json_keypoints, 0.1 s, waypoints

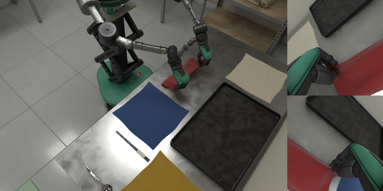R 651 -129 61, -20 1 -98, 98 1 -20, 0, tips 12 46 124, 21 50 125, 3 53 127, -13 47 122, -28 49 110. L 644 87 55, -19 -1 -98, -98 1 19, 0, tips 16 -47 121, 22 -57 126, 4 -54 124, -13 -51 121, -28 -52 109. Base. Camera 1022 -824 1042, -39 42 -82, 73 68 0
{"right": {"points": [674.2, -129.2, 178.6, 641.0, -128.6, 62.9, 660.6, -128.4, 59.0], "thumb": [12.1, 45.7, 123.8], "index": [20.6, 49.9, 125.4], "middle": [3.5, 52.6, 126.8], "ring": [-12.8, 46.9, 121.7], "little": [-27.7, 48.8, 109.5]}, "left": {"points": [667.6, 88.3, 172.7, 634.6, 87.1, 56.9, 654.2, 86.8, 53.1], "thumb": [16.1, -47.2, 120.9], "index": [22.0, -57.3, 125.8], "middle": [4.2, -53.6, 123.8], "ring": [-12.6, -50.5, 121.1], "little": [-28.0, -52.5, 109.3]}, "base": [0.0, 0.0, 0.000]}

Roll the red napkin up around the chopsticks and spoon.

{"right": {"points": [687.0, -128.2, 151.5, 652.5, -128.3, 36.1, 672.0, -128.2, 32.0], "thumb": [18.4, 71.6, 111.0], "index": [19.1, 34.0, 118.3], "middle": [4.6, 41.9, 121.2], "ring": [-12.8, 47.6, 121.7], "little": [-27.6, 49.2, 109.5]}, "left": {"points": [679.2, 87.2, 148.8, 646.4, 86.2, 33.0, 666.0, 85.9, 29.1], "thumb": [18.6, -64.3, 112.1], "index": [20.0, -40.3, 118.6], "middle": [4.8, -50.0, 122.2]}, "base": [-0.2, -0.3, 0.000]}
